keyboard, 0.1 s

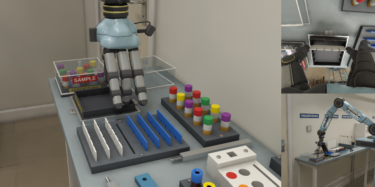R -57 315 758, 0 100 -2, 35 -1 -94, 118, tips 0 -72 176, 30 106 171, 0 69 178, -30 106 171. Camera 370, 1 41 91, 100 -1 0

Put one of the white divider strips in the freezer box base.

> a1 f2 x15
